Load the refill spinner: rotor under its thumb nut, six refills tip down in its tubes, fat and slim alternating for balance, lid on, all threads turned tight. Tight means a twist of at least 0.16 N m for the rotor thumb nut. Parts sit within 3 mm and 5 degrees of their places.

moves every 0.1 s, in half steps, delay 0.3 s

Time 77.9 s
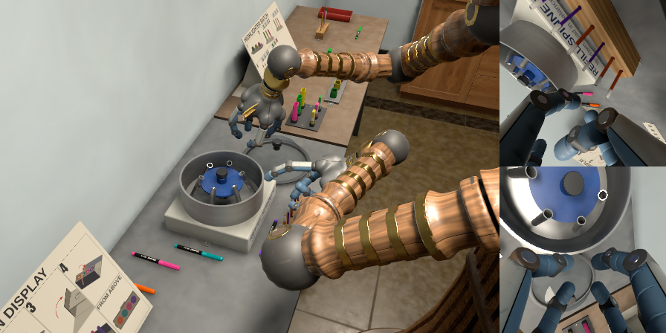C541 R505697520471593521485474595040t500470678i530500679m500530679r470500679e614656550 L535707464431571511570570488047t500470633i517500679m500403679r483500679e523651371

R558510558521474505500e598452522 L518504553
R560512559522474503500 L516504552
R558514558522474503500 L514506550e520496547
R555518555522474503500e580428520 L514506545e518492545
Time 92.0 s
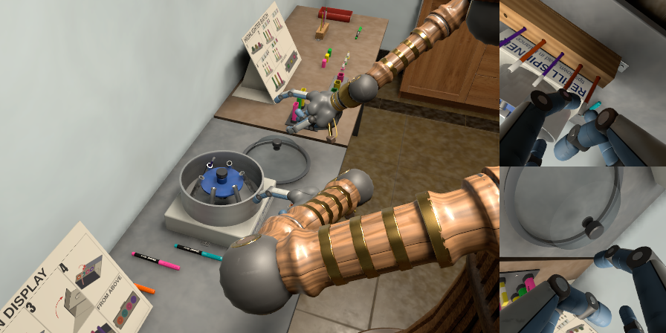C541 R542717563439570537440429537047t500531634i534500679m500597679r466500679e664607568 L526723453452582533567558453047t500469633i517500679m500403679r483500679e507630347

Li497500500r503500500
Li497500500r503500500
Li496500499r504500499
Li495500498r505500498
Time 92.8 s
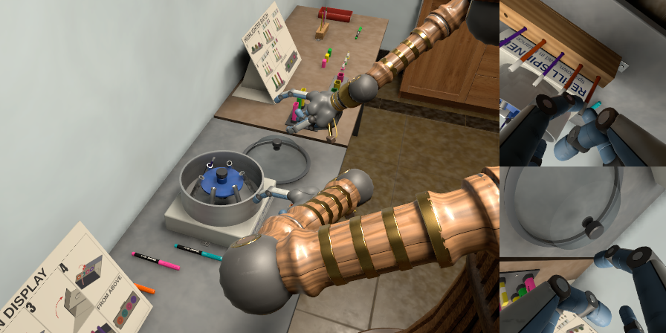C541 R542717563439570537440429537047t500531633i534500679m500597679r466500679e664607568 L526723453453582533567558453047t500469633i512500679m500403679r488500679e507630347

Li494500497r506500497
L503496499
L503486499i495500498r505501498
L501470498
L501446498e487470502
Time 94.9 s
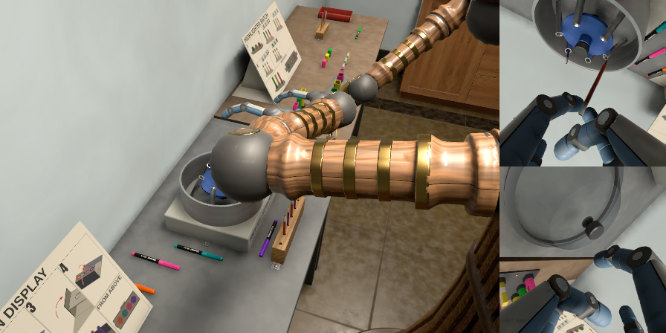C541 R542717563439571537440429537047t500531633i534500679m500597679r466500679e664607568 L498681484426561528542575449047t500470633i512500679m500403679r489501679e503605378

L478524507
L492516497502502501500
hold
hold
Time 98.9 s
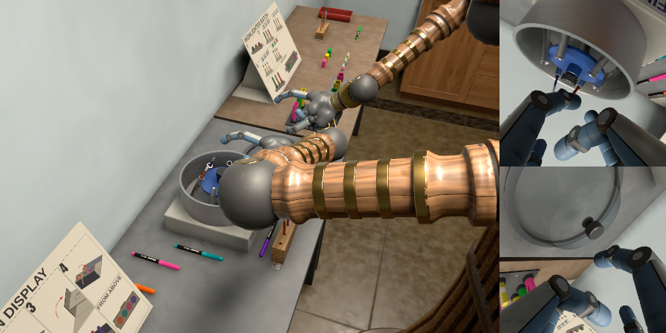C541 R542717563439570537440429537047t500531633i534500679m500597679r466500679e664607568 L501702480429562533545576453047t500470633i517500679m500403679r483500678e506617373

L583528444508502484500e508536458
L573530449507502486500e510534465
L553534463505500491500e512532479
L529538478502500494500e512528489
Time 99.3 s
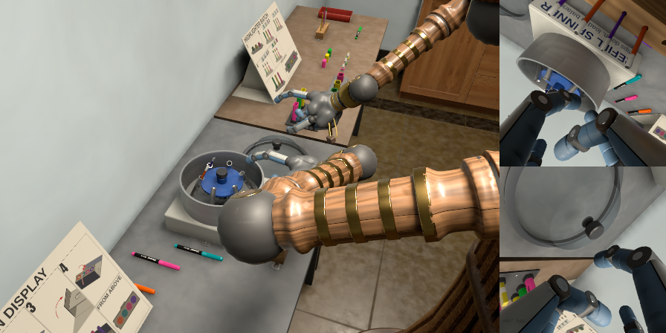C541 R542717563439570537440429537047t500531634i534500679m500597679r466500679e664607568 L521707468437568538554573458047t500469633i517500679m500403679r483500678e506624363

L513542492e511522498
L503542499501500498500e510520501
L500536500e509516503
L501528498e507512505
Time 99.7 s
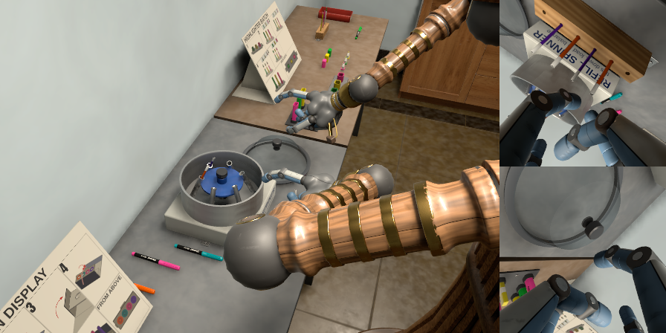C541 R542717563439570537440429537047t500531633i534500679m500597679r466500679e664607568 L530715461442571540558571460047t500470633i517500679m500403679r483500678e508631357

L501514498
hold
hold
hold
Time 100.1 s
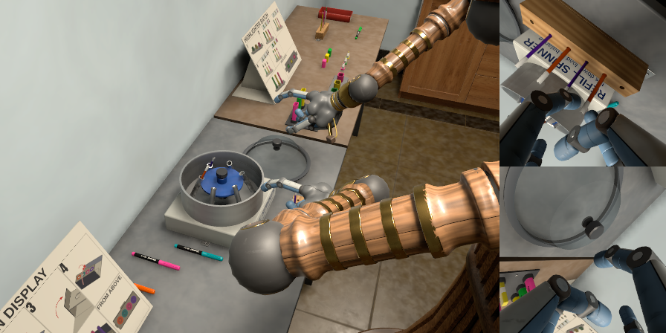C541 R542717563439570537440429537047t500531633i534500679m500597679r466500679e664607568 L530723462442571540558571460047t500470633i517500679m500403679r483500678e510634358

Li497500500r503500500
hold
hold
Li497500500r503500500
Li497500500r503500500
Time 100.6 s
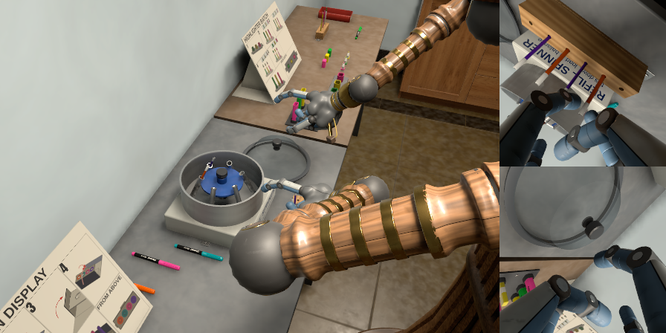C541 R542717563439570537440429537047t500531634i534500679m500597679r466500679e664607568 L530723462442571540558571460047t500469633i517500679m500403679r483500679e510635358

Li497500499
Li495500498r504500499
Li495500498r504500498
Lr505501498
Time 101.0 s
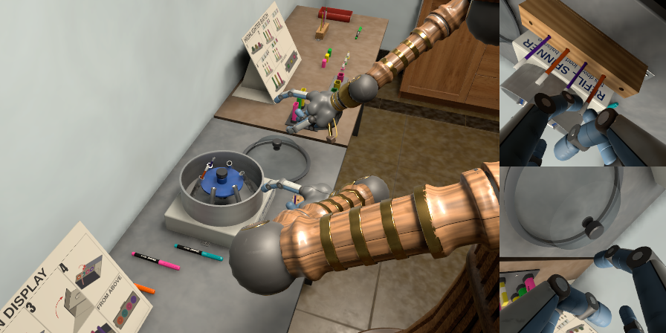C541 R542717563439570537440429537047t500531633i534500679m500597679r466500679e664607568 L530723462442571540558571460047t500470633i513500679m500403679r486500679e510635358

Li495499497
Li494499497r505501498
Lr506501497
L501496498i494499496
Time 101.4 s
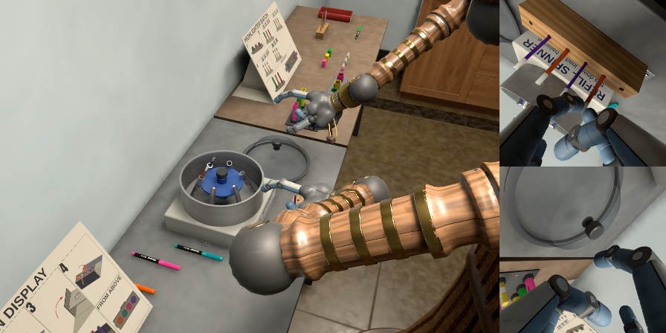C541 R542717563439570537440429537047t500531633i534500679m500597679r466500679e664607568 L530723462442571540558571460047t500470633i511500679m500403679r488500679e510635358

L501486498
L501472498
L501448498e487476500
L501426498e483466500
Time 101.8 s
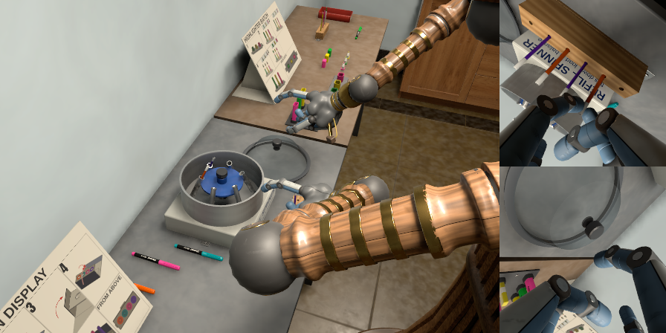C541 R542717563439570537440429537047t500531634i534500679m500597679r466500679e664607568 L530722462442571540558571460047t500469633i511500678m500403679r488500679e510635358

L501416498504500499500e482462492
L497410501510498497500e483464481
L487406506514498496500e481462470
L474406514518500496500e482460466
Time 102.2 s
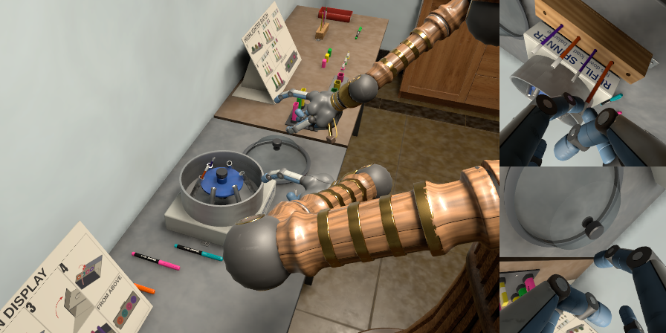C541 R542717563439570537440429537047t500531633i534500679m500597679r466500679e664607568 L530712462442571540558571460047t500470633i511500678m500403679r488500679e508630357

L455418527520500497500e485464463
L440432538521500495500e490472463
L428454549521500495500e493480470
L420474553520500497500e497490480
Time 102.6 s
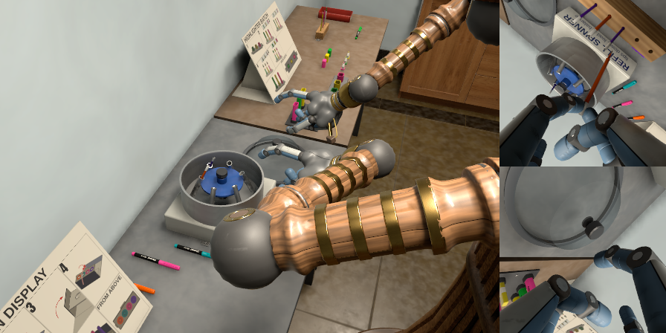C541 R542717563439570537440429537047t500531633i534500679m500597679r466500679e664607568 L527692464444568547561572467047t500470633i510500678m500403679r488500679e504621350

L417488556520500497500e500500487
L417498556518500496500e502506494
L417502556516500497500e503510503
L420506554516502497500e505516510
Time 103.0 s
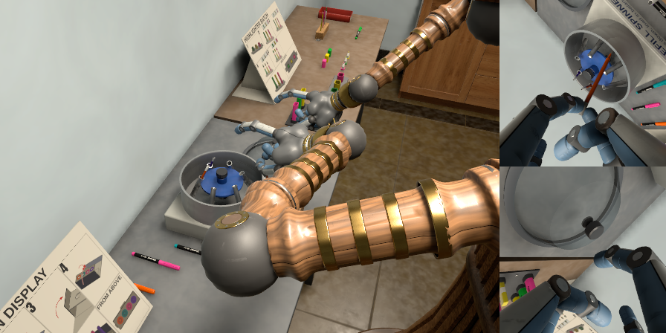C541 R542717563439570537440429537047t500531634i534500679m500597679r466500679e664607568 L511681475446563556564574478047t500469633i510500678m500403679r488500679e502616344

L433516551516502497500e507522515
L449524544511500498500
L474526531506500500500
L494524517
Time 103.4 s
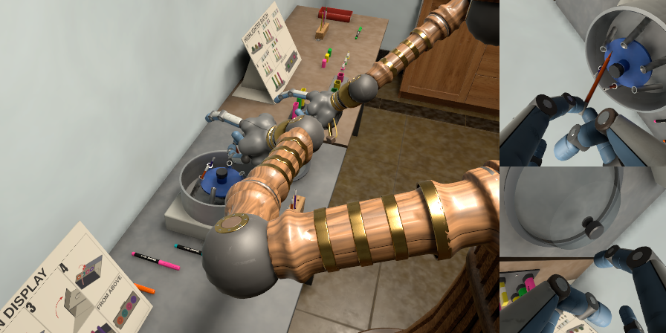C541 R542717563439570537440429537047t500531633i534500679m500597679r466500679e664607568 L493681488448558563566574487047t500470633i510500678m500403679r488500679e502618345

L501514504502500501500
L503506499
hold
hold
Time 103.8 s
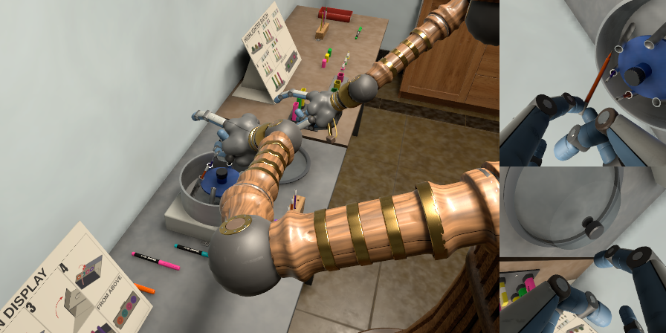C541 R542717563439571537440429537047t500531633i534500679m500597679r466500679e664607568 L485686496449555566567574491047t500470633i510500678m500403679r488500679e504623349

L503498499499500502500
L504496499496500505500
L504496499491498507500
L506500500491498507500e496484530
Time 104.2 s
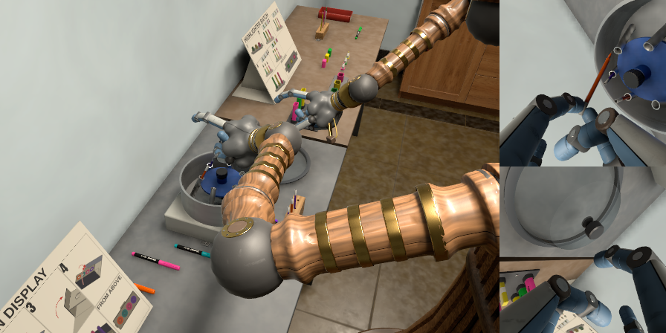C541 R542717563439570537440429537047t500531634i534500679m500597679r466500679e664607568 L485687496449554566567574491047t500469633i510500678m500403679r488500679e505624349

L507510505494498506500
L506520508
L507526509
L507530509e509518518
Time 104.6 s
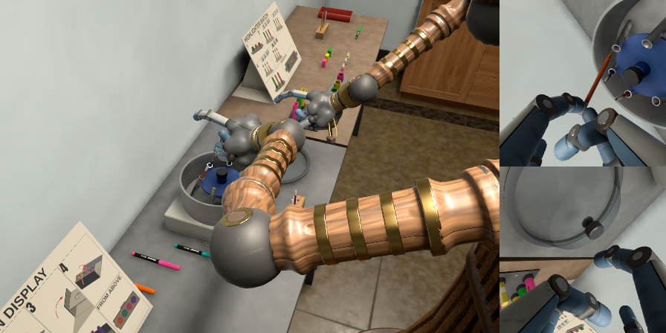C541 R542717563439570537440429537047t500531633i534500679m500597679r466500679e664607568 L486687496446555563564576488047t500470633i510500678m500403679r488500679e504622352

L509540516e512522527
L511548523e518530534
L512552521e520534533
L510546518e518530527
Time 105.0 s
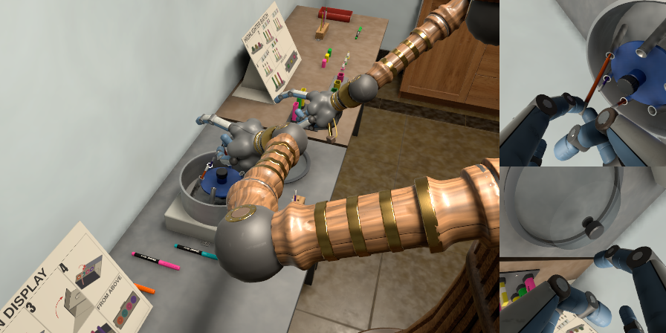C541 R542717563439570537440429537047t500531633i534500679m500597679r466500679e664607568 L487693498445555562563577488047t500470633i510500678m500403679r488500679e505625356

L509534512e514522522
L504520506
L504508501
hold
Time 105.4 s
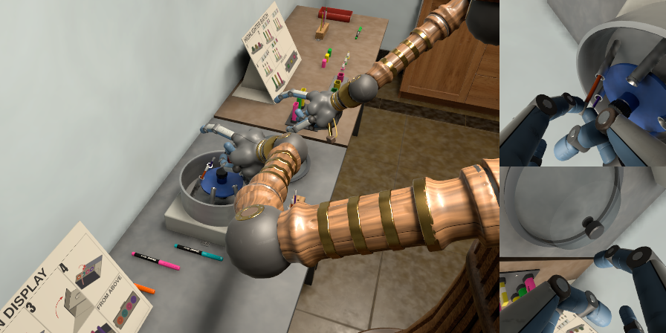C541 R542717563439571537440429537047t500531634i534500679m500597679r466500679e664607568 L489704504445555562563577488047t500469633i510500678m500403679r488500679e509632362

hold
hold
Li503500500r497500500
hold
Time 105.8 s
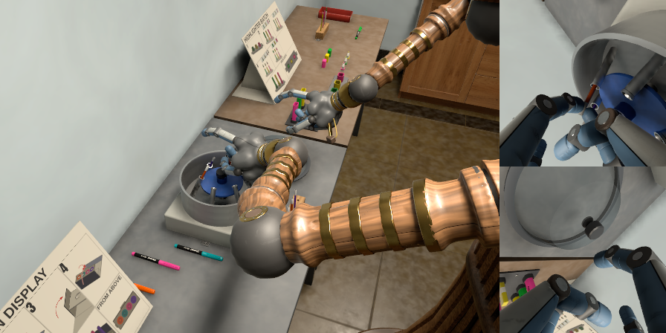C541 R542717563439570537440429537047t500531633i534500679m500597679r466500679e664607568 L489707505445555562563577488047t500470633i510500678m500403679r488500679e511634364

hold
Li503500500r497500500
Li503500500r497500500
Li503500501
